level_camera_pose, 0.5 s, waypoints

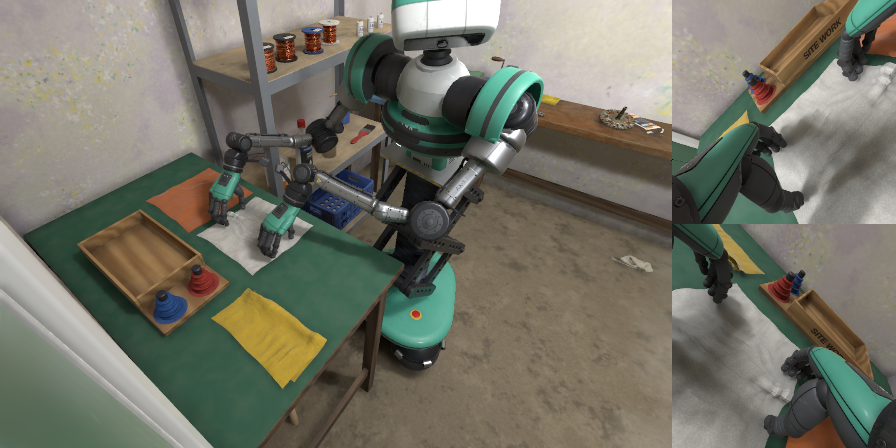R -327 689 789, 0 100 1, -47 1 -89, 68, tips 15 5 124, 21 88 125, 4 88 125, -13 89 122, -27 90 109. L -172 689 664, 0 100 -1, 75 1 66, 68, tips 15 -5 124, 21 -88 126, 4 -89 126, -12 -89 122, -28 -91 109. Base. Camera 1488, -1 68 73, 100 1 0
R418672447500600501453501411068t500500500i500500500m500500500r500500500l500500500 L457672416500600499575501566068t500500500i500500500m500500500r500500500l500500500 B500500500

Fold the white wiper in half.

R418674447500600501453501412068 L457674416500600499575501566069
